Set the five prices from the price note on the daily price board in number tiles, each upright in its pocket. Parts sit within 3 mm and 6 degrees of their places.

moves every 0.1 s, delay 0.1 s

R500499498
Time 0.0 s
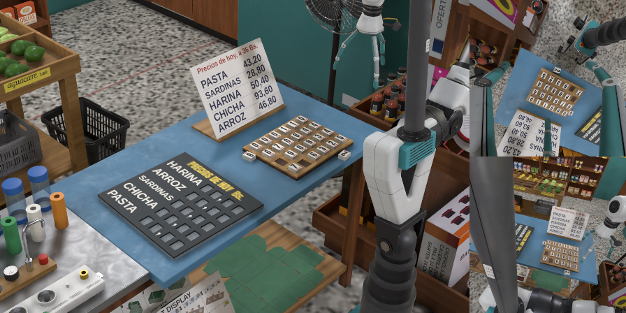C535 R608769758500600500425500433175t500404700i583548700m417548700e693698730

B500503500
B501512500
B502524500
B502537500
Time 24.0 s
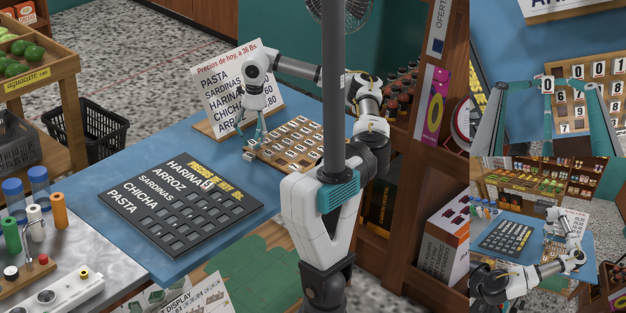C535 R515833744500600500600500499029t500479699i518511700m482510699e601772729

R466499433500546500500
R465498432500547500500
R465499432500547500500
R465499432500547500500
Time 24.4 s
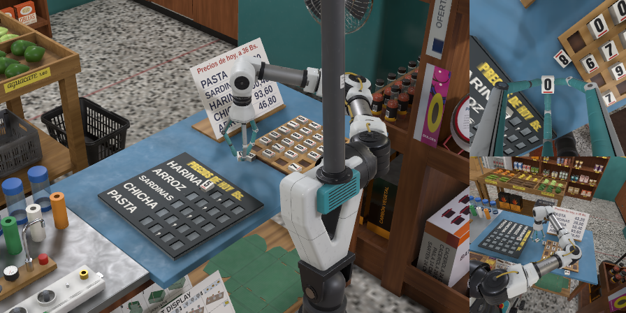C535 R504832724500600500588500452029t500479699i518511700m482510699e590774730

R466499432499547500500
R468499435499545500500e454503494
R470499439499543500500
R474501447500537500500
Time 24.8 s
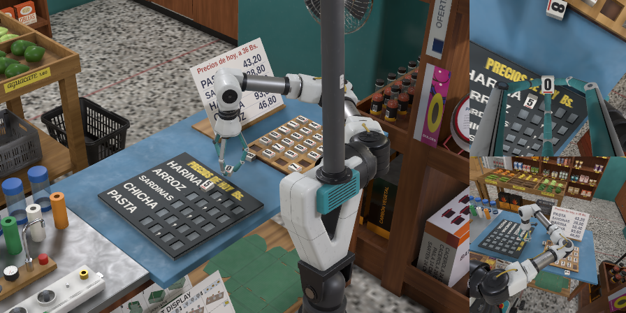C535 R493832704500600500554500416029t500479699i518511700m482510699e575775729

R479504456500530500500
R485507469500521500500
R490509479499514501500
R494507488499508501500
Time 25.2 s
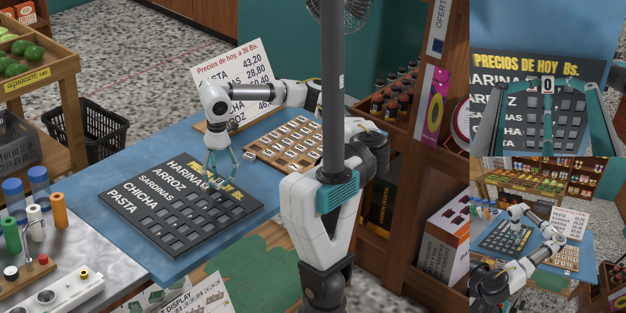C535 R486834691500600500525500403029t500479699i518511700m482510699e565777726

hold
hold
hold
R500499499501500500500
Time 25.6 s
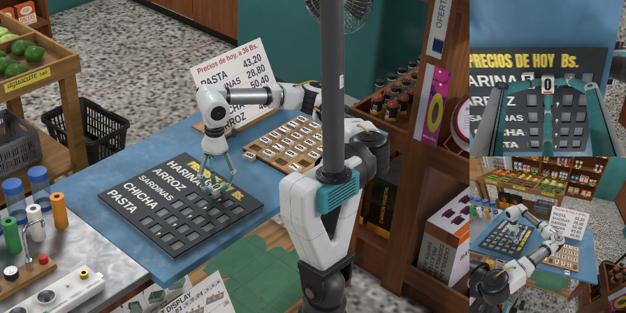C535 R485836689500600499520499402029t500479699i518511700m482510699e565778726

hold
hold
R500502498
R500506498
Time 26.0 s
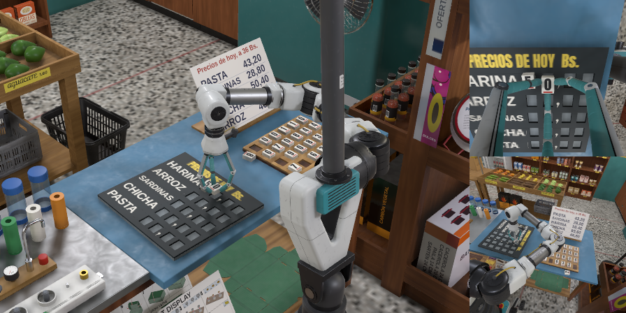C535 R485836689500600500520500402029t500479699i518511700m482510699e565777726

R500508498
R500508499
R500507499
R500506499
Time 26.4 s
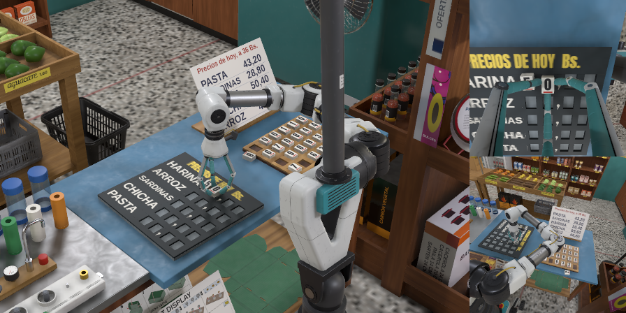C535 R485839689500600500520500402029t500479699i518511700m482510699e565779726

R500505499
R500504499
hold
hold
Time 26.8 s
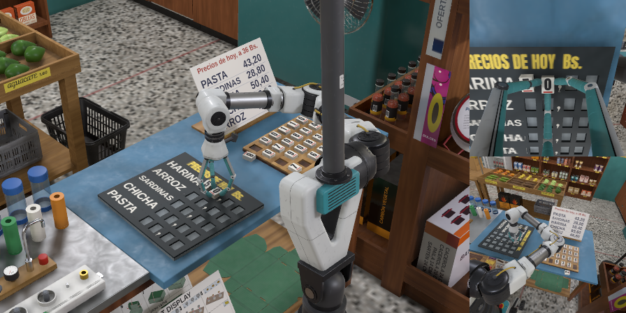C535 R485840689500600500520500402029t500479699i518511700m482510699e565780726

hold
hold
Rt500501500i499500500m500500501
Rt500501500i500500501m500500501
Rt500499500i501500500m499500500
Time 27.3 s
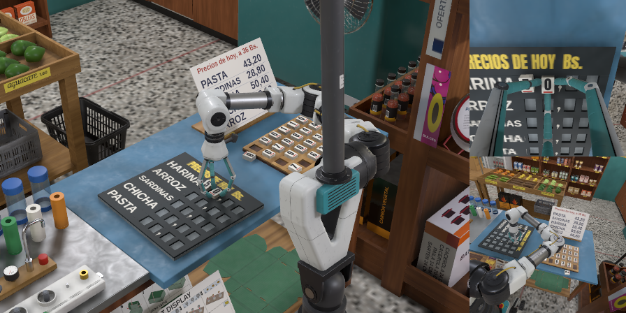C535 R485840689500600500520500402031t500479700i519512700m481511700e565780726

Rt500498500m499500499
Rt500498500i502500499m498501499
Rt500498500i502501500
Ri502501500m499501500
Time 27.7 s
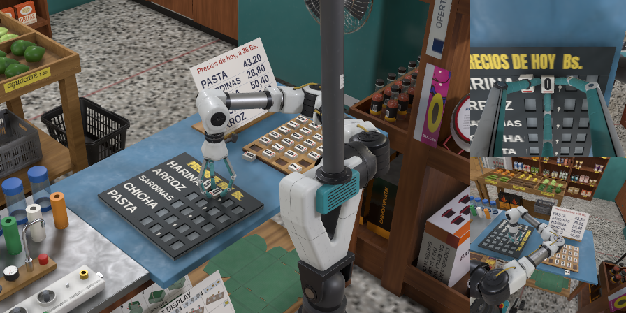C535 R485840689500600500520500402034t500477700i521512700m480511699e565780726

Rt500498500
Rm499501501
hold
hold
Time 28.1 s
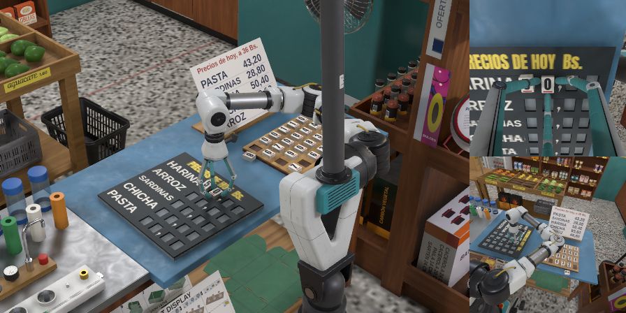C535 R485840689500600500520500402038t500475700i522513700m478513700e565780726

R500498499
R500494499
R500488498
R502483500500499500500
R505481504500497500500
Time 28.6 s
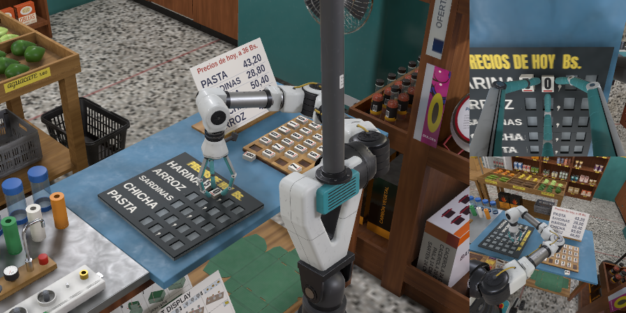C535 R485838689500600500520500402038t500475700i522513700m478513700e565778726

R512483512500493500500
R520486522500488500500
R531490533500483500500
R541494545500477500500
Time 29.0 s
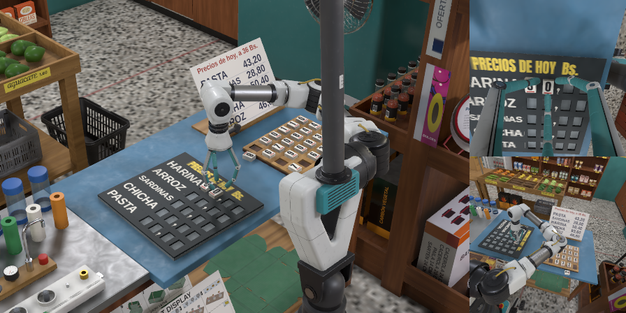C535 R491833695500600500531500405038t500475700i522513700m478513700e572776728

R549497554500472499500
R554499558500469499500
R555499560500468500500
R555499560501468500500
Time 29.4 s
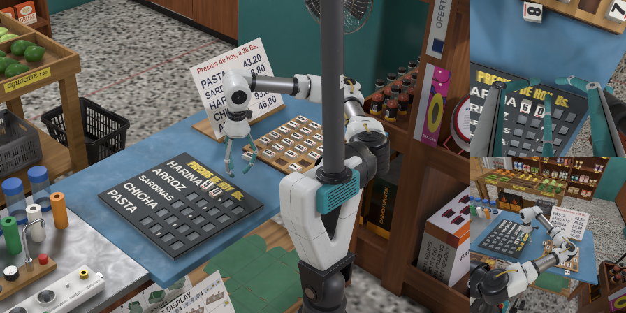C535 R507833713500600499559500419038t500475700i522513700m478513700e593775730

R555498560501468500500
R555499560501468500500
R555498560501468500500e556492489
R555499560501468500500
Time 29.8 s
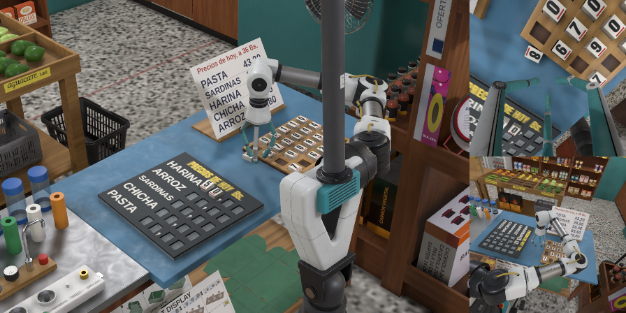C535 R524833732500600499583500444038t500475700i522513700m478513700e612774727

R555498560501468499500
R555499560501468499500
R555499561500468499500
R555499561500468500500
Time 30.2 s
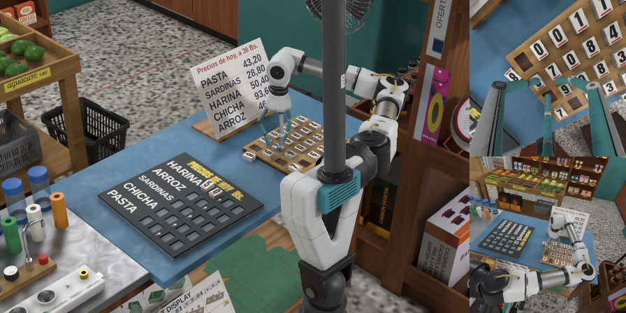C535 R542833751500600500597500475038t500475700i522513700m478513700e625772723

R554498559501469500500
R551498556501470500500
R546499549501473500500
R539501542501477500500
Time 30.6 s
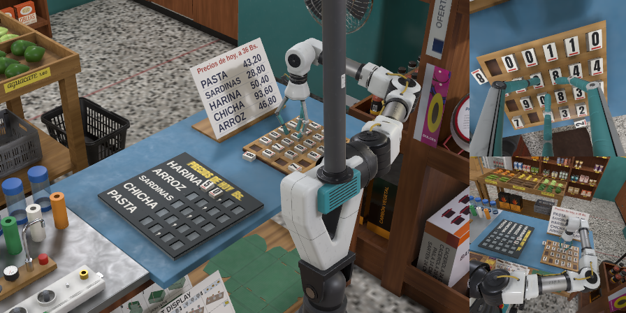C535 R558833769500600499600500508038t500475700i522513700m478513700e632771720

R530504531501483500500
R520506521501488500500
R512506512
R506504506
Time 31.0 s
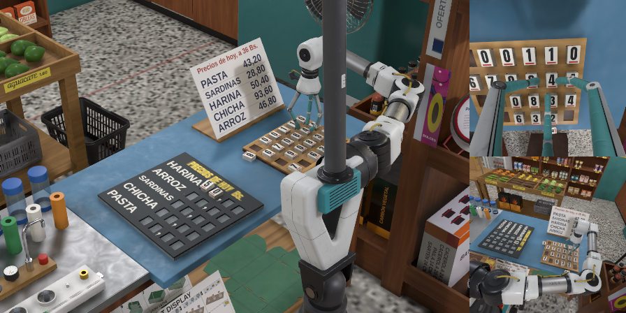C535 R566835778500600499597501523038t500475700i522513700m478513700e634771720

hold
hold
hold
hold
R500504498t500498500i501501500m498501500
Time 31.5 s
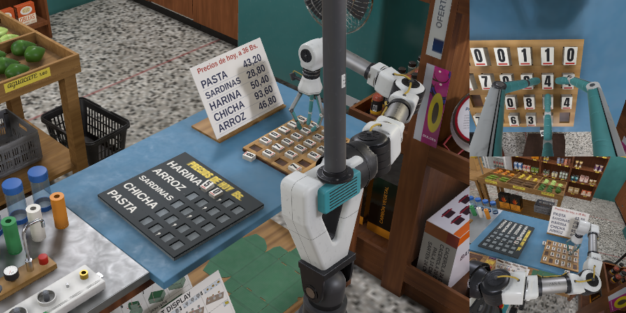C535 R567836779500600500597500524038t500475700i522513700m478513700e634771720

R500509498500499500500
R500513498
R499511498
R499507498
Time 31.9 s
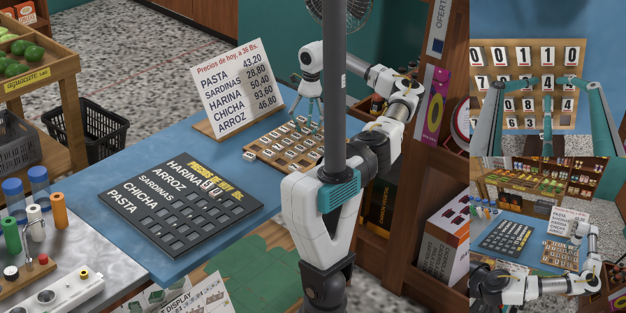C535 R567839779500600500597500525041t500473700i523514700m476514700e634772719

hold
hold
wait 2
Rt500508500i494496500m506496500
hold
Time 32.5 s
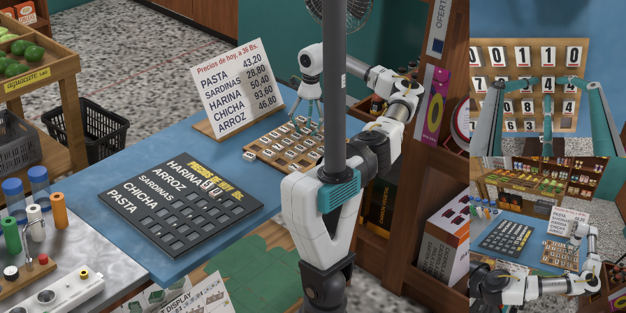C535 R567840779500600500597500525041t500473700i523513700m477514700e634773719

Rt500505500
Rt500503499i496498499
Rt500504499i495496498m503499499
Rt500506498i493495497m504498499
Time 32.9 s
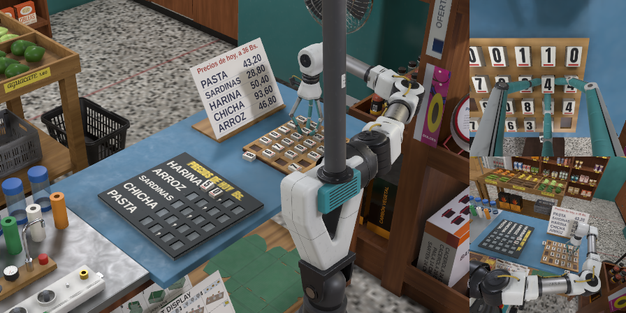C535 R567840779500600500597500525031t500479700i519512700m481511700e634773719

Rt500506498i492493496m506498498
Rt500507498i491492496m507497498
Rt500507498i490491496m507497498
hold
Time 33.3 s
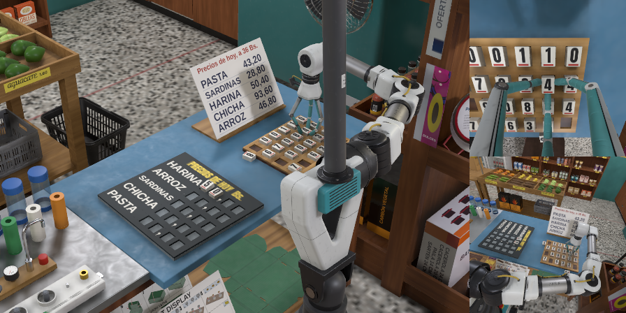C535 R567840779500600500597500525029t500480699i518511699m482511700e634773719

hold
R500492498
R500485498
R497480494501502500500
R493479489500505500500
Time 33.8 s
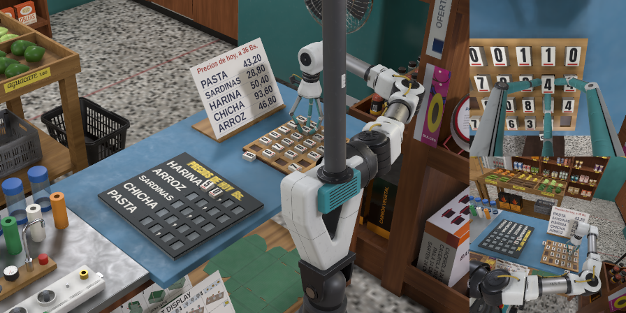C535 R567837779500600500597500525029t500480699i518511699m482510700e634772719

R486482478500510500500e499494501
R478485468500514500500
R468490453500521499500
R460494442500526500500
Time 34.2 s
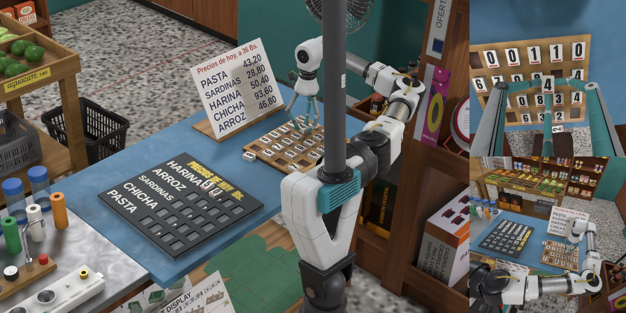C535 R561833771500600500599500511029t500480699i518511699m482511700e634770720

R454497434500530500500
R452498430499531500500
R451498429499532500500
R451499429499532500500e474503511
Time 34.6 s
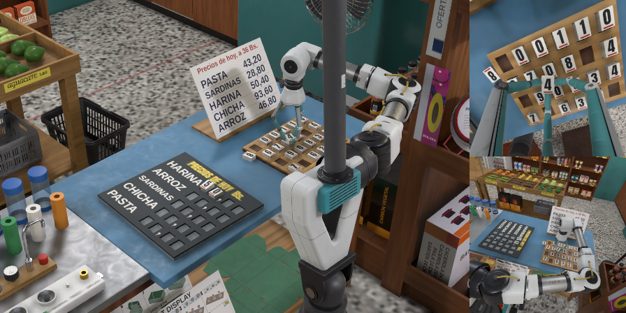C535 R546832750500600500598500479029t500480699i518511699m482511700e629772722

R452499429499532500500
R452499430500532500500
R452499429499532500500
R452499429500532500500
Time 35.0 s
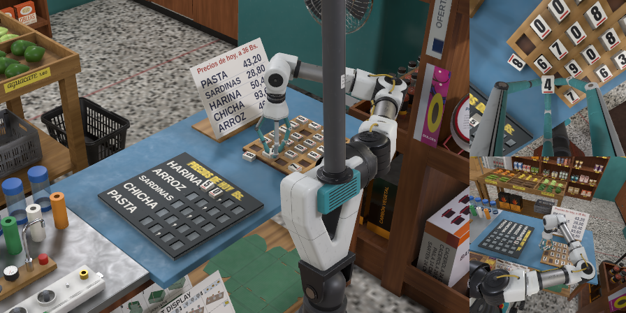C535 R532833731500600500587500451029t500480699i518511699m482511700e621772725

R452498429499532500500
R452498430500532500500
R452498430499532501500e438504506
R452499430500532501500
